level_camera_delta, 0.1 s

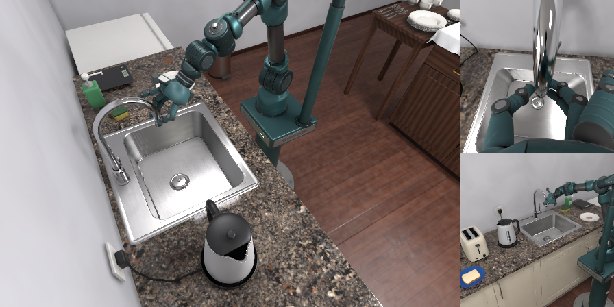R -243 671 673, -60 68 -42, -57 0 82, 21, tips 0 -14 144, 35 103 129, 12 24 147, -12 25 147, -35 102 129. Camera 1822, 0 79 61, 100 0 0

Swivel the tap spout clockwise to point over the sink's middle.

R502500496500501500495t500505500i500500500m500500500r500499500l500500500
